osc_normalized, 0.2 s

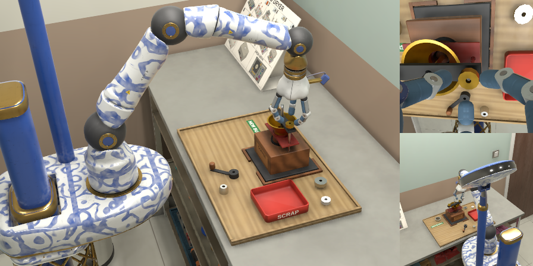R 571 -56 208, 0 13 -99, -54 -83 -11, 34, tips 0 -25 147, 22 12 146, -22 12 147. Base. Camera -11 -1308 1115, 20 80 -57, 96 -28 -6

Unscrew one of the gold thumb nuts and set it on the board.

[0.001, 0.001, -0.015, -0.002, 0.087, -0.645, 0.52, 0.000, 0.000, 0.000, 0.000, 0.000, 0.000, 0.000, 0.000, 0.000, 0.000, 0.000, 0.000]
